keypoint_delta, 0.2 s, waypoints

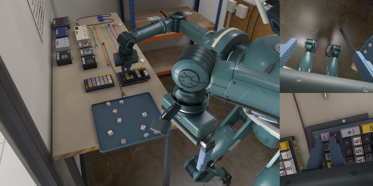R -96 625 932, -10 94 32, 96 0 30, 14. L 82 418 313, 0 100 0, -53 0 85, 110. Base. Camera 1465, -2 64 77, 100 4 0

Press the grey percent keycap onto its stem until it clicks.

R500500500491500497510500503 L500500500 B500500500
